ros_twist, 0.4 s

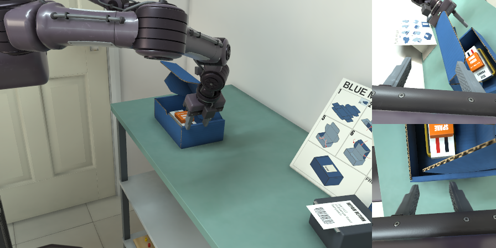R 539 -138 946, 0 42 -91, 100 0 0, 50. L 540 113 1124, 26 -90 -35, -53 17 -83, 75. Base. Camera 71 -1030 1470, 39 80 -46, 91 -42 4

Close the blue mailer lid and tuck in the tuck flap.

right_twist: {linear: {x: 0.000, y: 0.001, z: -0.004}, angular: {x: 0.00, y: 0.00, z: 0.00}}
right_gripper: {position: 0.050}
left_twist: {linear: {x: 0.024, y: -0.083, z: 0.041}, angular: {x: 0.72, y: 0.85, z: 0.79}}
left_gripper: {position: 0.075}
cmd_vel: {linear: {x: 0.000, y: 0.000}, angular: {z: 0.000}}
